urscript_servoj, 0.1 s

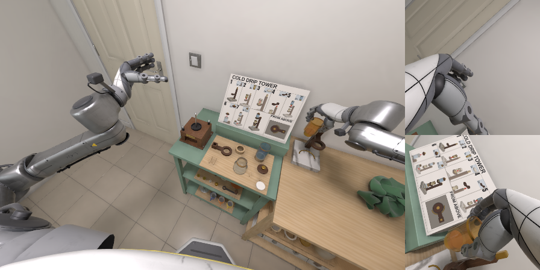R joints 40 80 -53 114 39 -39 35, 675 -402 300, 29 -16 -94, 88 44 20, 48, tips 13 18 134, 26 81 136, 7 82 135, -11 46 60. L joints 14 63 -21 139 -14 -45 158, 580 242 543, 64 -77 1, -76 -64 -14, 104, tips 9 10 133, 25 -112 135, 7 -113 135, -11 -113 131. Torso joints 833. Base. Camera 132 13 750, 66 11 -75, 17 -99 0
servoj([0.6954, 1.4007, -0.9283, 1.9840, 0.6847, -0.6805, 0.6167]) # right
rq_move(138) # right
set_thumb([0.013, 0.018, 0.134]) # right
set_index([0.026, 0.081, 0.136]) # right
set_middle([0.007, 0.082, 0.135]) # right
set_ring([-0.011, 0.046, 0.060]) # right
servoj([0.2503, 1.1047, -0.3709, 2.4203, -0.2447, -0.7849, 2.7558]) # left
rq_move(0) # left
set_thumb([0.009, 0.010, 0.133]) # left
set_index([0.025, -0.112, 0.135]) # left
set_middle([0.007, -0.113, 0.135]) # left
set_ring([-0.011, -0.113, 0.131]) # left
set_torso([0.833])
set_base([0.000, 0.000, 0.0000])

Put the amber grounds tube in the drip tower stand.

servoj([0.6737, 1.4140, -0.9184, 1.8877, 0.7118, -0.6371, 0.5904]) # right
rq_move(175) # right
set_thumb([0.014, 0.034, 0.132]) # right
set_index([0.025, 0.074, 0.135]) # right
set_middle([0.007, 0.075, 0.134]) # right
set_ring([-0.011, 0.045, 0.061]) # right
servoj([0.2497, 1.1037, -0.3714, 2.4200, -0.2460, -0.7847, 2.7557]) # left
set_base([0.000, 0.000, 0.0001])
